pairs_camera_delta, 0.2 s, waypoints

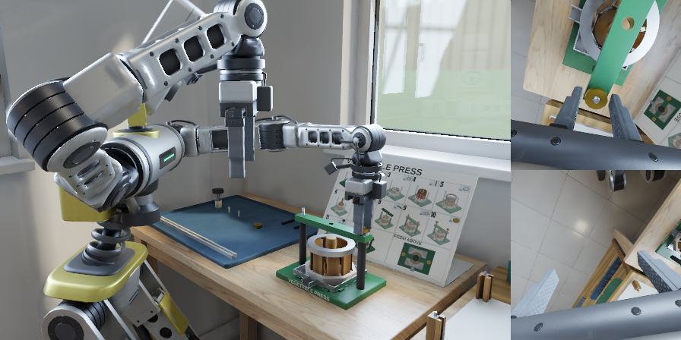R -19 -14 652, 1 97 22, 11 -22 97, 110. L 254 132 996, 1 97 22, 64 -18 75, 38. Base. Camera 535, -2 -97 -22

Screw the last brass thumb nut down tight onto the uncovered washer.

R: position x=+0 y=+0 z=+0 | L: position x=-3 y=-22 z=+0 rotation rx=-0.1 ry=-2.2 rz=-0.5 | base forward=+0 left=+0 turn_left=+0.0
